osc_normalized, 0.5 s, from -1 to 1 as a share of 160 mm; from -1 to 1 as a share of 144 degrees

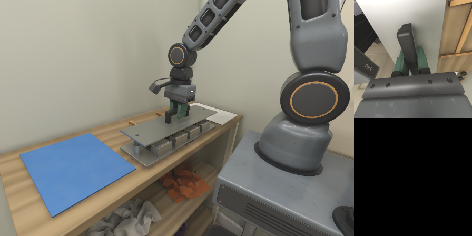R 399 20 958, 0 0 -100, 99 -11 0, 20. Base. Camera 110 482 1164, 49 -78 -38, -83 -56 7

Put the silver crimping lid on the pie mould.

[0.001, 0.002, -0.082, 0.000, 0.000, 0.000, 1.00, 0.000, 0.000, 0.000]
